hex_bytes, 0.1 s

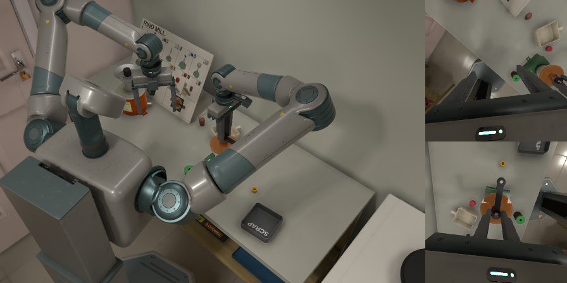R 38 1021 1004, 0 100 0, -66 0 -75, 27. L -206 948 1067, 0 100 0, 99 0 15, 111. Base. Camera 1217, 0 72 69, 100 0 0

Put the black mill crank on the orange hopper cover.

7FE801818800800800D4B800800800800800800212800800800
